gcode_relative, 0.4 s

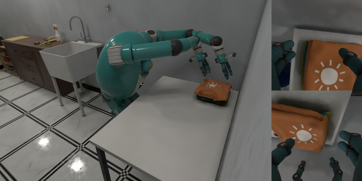R 528 171 904, 47 -21 -86, 9 98 -19, 85, tips 0 -52 146, 12 51 147, -12 50 147. L 665 157 910, 47 -22 -86, -11 -98 19, 85, tips 0 52 145, 12 -51 147, -12 -50 147. Base. Camera 617 -993 1408, -43 75 -50, 88 46 -6

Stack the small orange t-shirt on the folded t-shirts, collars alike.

T1 G91 G1 X-3.0 Y-2.0 Z7.2 A0.2 B-0.1 C0.1 S85.5
T2 G91 G1 X-2.3 Y-0.9 Z6.2 A0.5 B0.0 C0.0 S85.5
